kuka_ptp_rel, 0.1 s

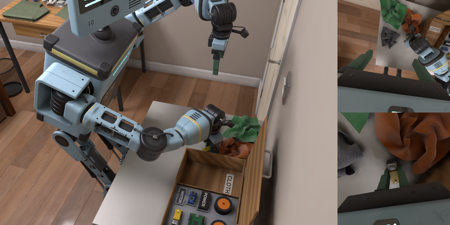R joints 91 8 -84 68 69 -84 15, 541 -18 18, 0 1 -100, 70 -71 0, 21. L joints 146 21 -105 80 -60 93 -125, 522 110 385, 0 0 -100, 0 -100 0, 110. Torso joints 437. Base. Camera 643 -932 1096, -22 69 -69, 96 29 -2

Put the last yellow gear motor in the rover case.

R: PTP_REL {A1 0.17, A2 0.07, A3 0.12, A4 0.29, A5 0.09, A6 -0.27, A7 0.15}
R: GRIP(0.3)
